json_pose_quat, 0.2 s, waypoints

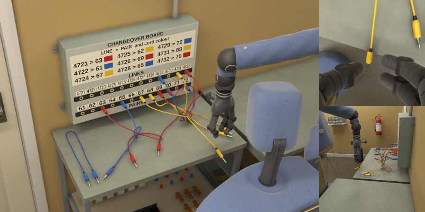R 640 -325 114, -4 -1 -100, 23 -97 0, 24, tips 0 -24 177, 15 23 178, -15 23 178. Base. Camera -484 616 1312, 69 -40 -60, -48 -88 3
{"arm": {"position": [0.640, -0.325, 0.114], "rotation": [0.002, 0.993, 0.114, -0.022], "gripper": 0.024, "thumb": [0.000, -0.024, 0.177], "index": [0.015, 0.023, 0.178], "middle": [-0.015, 0.023, 0.178]}, "base": [0.000, 0.000, 0.000]}

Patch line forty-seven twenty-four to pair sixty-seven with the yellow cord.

{"arm": {"position": [0.636, -0.324, 0.109], "rotation": [0.013, 0.994, 0.105, 0.000], "gripper": 0.023, "thumb": [0.000, -0.023, 0.177], "index": [0.015, 0.022, 0.178], "middle": [-0.015, 0.022, 0.178]}}
